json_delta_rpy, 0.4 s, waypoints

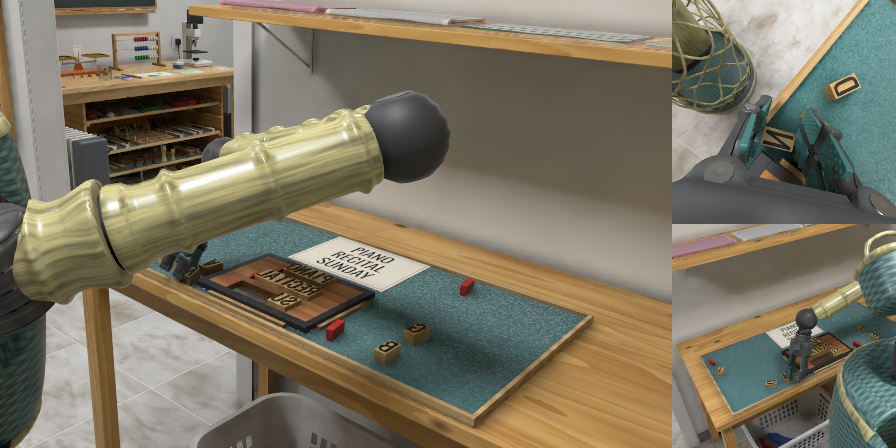R 508 62 51, -21 37 -91, 87 49 0, 41. Camera -206 -1054 601, 67 66 -34, 71 -70 4

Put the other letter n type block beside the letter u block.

{"arm": {"position": {"x": -0.8, "y": -0.6, "z": 19.8}, "rotation": {"roll": -0.2, "pitch": 0.1, "yaw": 0.0}, "grip": 0.28}}
